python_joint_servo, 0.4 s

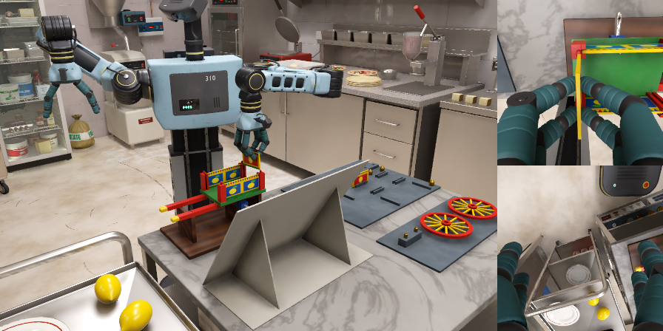R joints 44 132 -20 125 -48 97 104, 263 -395 365, 0 0 -100, 0 100 0, 112, tips 19 -66 131, 19 66 131, -19 66 131, -19 -66 131. L joints 91 38 -81 114 -85 98 5, 400 96 218, 0 0 -100, 30 -95 0, 0, tips 19 5 130, 19 -8 130, -19 -8 130, -19 6 130. Torso joints 716. Base. Camera 1523 -227 645, -90 25 -37, 28 96 -2
right.servo_j([0.774, 2.305, -0.341, 2.175, -0.830, 1.694, 1.812])
right.gripper.move(0.112)
right.move_thumb(0.019, -0.066, 0.131)
right.move_index(0.019, 0.066, 0.131)
right.move_middle(-0.019, 0.066, 0.131)
right.move_ring(-0.019, -0.066, 0.131)
left.servo_j([1.585, 0.662, -1.413, 1.997, -1.490, 1.718, 0.079])
left.gripper.move(0.000)
left.move_thumb(0.019, 0.005, 0.130)
left.move_index(0.019, -0.008, 0.130)
left.move_middle(-0.019, -0.008, 0.130)
left.move_ring(-0.019, 0.006, 0.130)
torso.move(0.716)
base.move(0.000, 0.000, 0.000)

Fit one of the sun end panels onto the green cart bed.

right.servo_j([0.763, 2.301, -0.334, 2.171, -0.832, 1.693, 1.814])
left.servo_j([1.568, 0.668, -1.424, 1.998, -1.507, 1.701, 0.067])
left.move_thumb(0.019, -0.014, 0.119)
left.move_index(0.019, 0.021, 0.112)
left.move_middle(-0.019, 0.021, 0.112)
left.move_ring(-0.019, -0.021, 0.112)
